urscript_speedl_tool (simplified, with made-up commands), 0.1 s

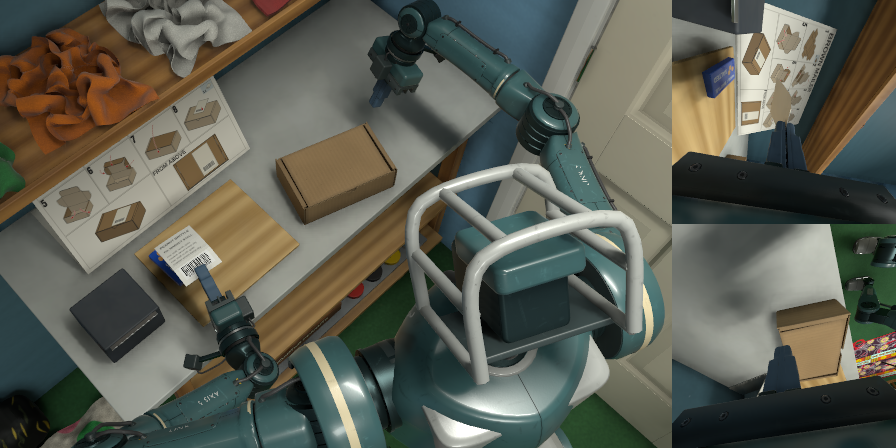R 117 1215 932, -30 94 -15, 48 1 -88, 0. L -197 1219 551, -49 -1 87, 0 -100 -1, 0. Base. Camera 1360, 3 88 47, 100 -3 0

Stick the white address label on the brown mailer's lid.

right: speedl(in_tool([0.000, 0.000, 0.000, 0.00, 0.00, 0.00]), a=5)
right: rq_move(255)
left: speedl(in_tool([-0.233, -0.002, 0.058, -0.03, -0.16, 0.01]), a=5)
left: rq_move(255)
set_base([0.000, 0.000, 0.00])
